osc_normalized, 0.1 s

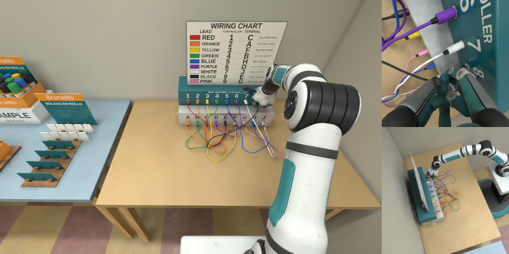R 751 -160 976, 35 -1 -94, 24 -96 10, 17, tips 0 25 105, 10 -1 147, 7 12 148, 5 -10 125, 23 10 79. Base. Head 0 45. Camera 23 186 1557, 71 0 -71, 0 -100 0

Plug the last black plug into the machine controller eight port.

[0.007, 0.000, 0.001, 0.000, 0.000, 0.000, 0.67, 0.000, 0.000, 0.000, 0.000, 0.000, 0.000, 0.000, 0.000, 0.000, 0.000, 0.000, 0.000, 0.000, 0.000, 0.000, 0.000, 0.000, 0.000, 0.000, 0.000]
